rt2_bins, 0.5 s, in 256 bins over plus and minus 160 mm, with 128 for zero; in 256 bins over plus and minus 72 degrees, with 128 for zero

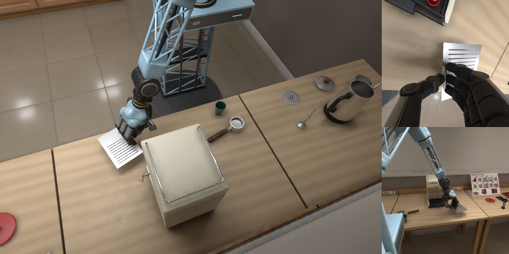R 525 -460 90, 11 -34 -93, 28 -89 35, 0, tips 0 -13 175, 30 9 178, 0 9 178, -30 9 178. Base. Camera 1026 -452 958, -45 23 -86, 35 93 6

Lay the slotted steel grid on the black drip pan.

0 133 156 130 127 128 163 255 128 128 128 128 128 128 128 128 128 128 128 128 128 128 128
